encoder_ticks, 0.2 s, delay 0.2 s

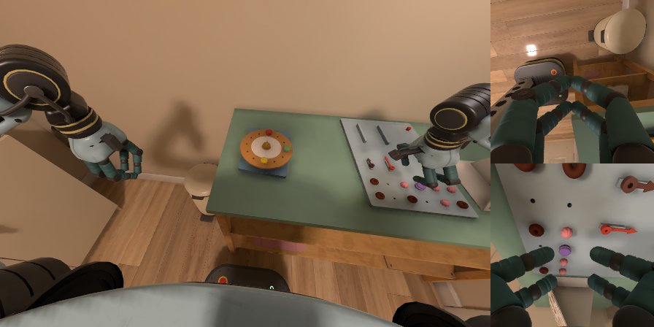R joints 114 78 -111 111 75 -99 24, 434 -446 74, 5 -37 -93, 99 11 0, 35, tips 19 -26 110, 19 25 110, -19 25 110, -19 -25 110. L joints 114 90 -93 134 -75 104 36, 323 315 127, 0 -1 -100, 98 -17 1, 0, tips 18 5 130, 19 -8 130, -19 -7 130, -19 6 130. Torso joints 563. Base. Camera 126 8 455, 60 6 -80, 11 -99 0
3345,2937,780,3308,2901,919,2319,35,19,-26,110,19,25,110,-19,25,110,-19,-25,110,3349,3067,987,3570,1198,3234,2460,0,18,5,130,19,-8,130,-19,-7,130,-19,6,130,563,0,0,2048

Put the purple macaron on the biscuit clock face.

3291,2993,768,3208,2848,983,2268,35,19,-26,109,19,26,110,-19,25,110,-19,-26,110,3349,3066,987,3570,1198,3234,2460,0,18,2,129,19,-5,129,-19,-4,129,-19,2,129,563,0,0,2048
